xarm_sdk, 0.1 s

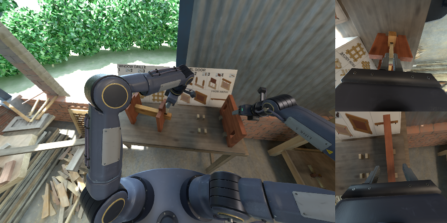R 419 -422 224, 49 -6 -87, -13 -99 0, 65. L 490 -18 228, 10 29 -95, -95 32 0, 11. Base. Camera 48 -4 719, 62 -1 -78, -2 -100 0
right.set_servo_cartesian([418.7, -422.1, 223.8, -179.7, -29.8, -7.6])
right.set_gripper_position(502)
left.set_servo_cartesian([490.1, -17.8, 228.3, 179.9, 17.9, -108.7])
left.set_gripper_position(85)
base.move(0.0, 0.0, 0.0)

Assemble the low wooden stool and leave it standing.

right.set_servo_cartesian([418.7, -422.2, 223.7, -179.7, -29.8, -7.6])
left.set_servo_cartesian([490.9, -13.9, 225.1, 179.9, 18.0, -108.9])
left.set_gripper_position(0)
